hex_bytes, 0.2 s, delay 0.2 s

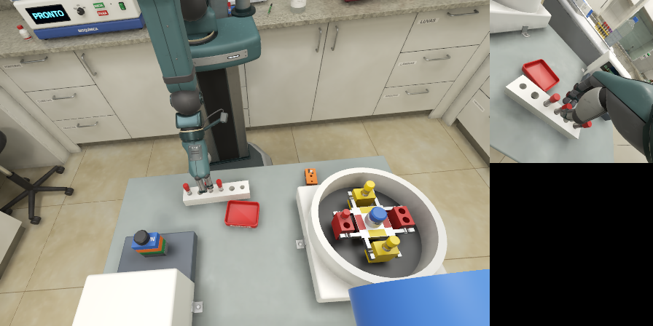R -155 586 373, -2 100 0, 7 0 -100, 11, tips 15 33 125, 24 57 126, 7 60 125. Base. Camera 669, -7 80 60, 100 8 0

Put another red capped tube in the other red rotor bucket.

7F48047DF800800800FFF80A8567E17F97EE7F77F47E87F8800800800
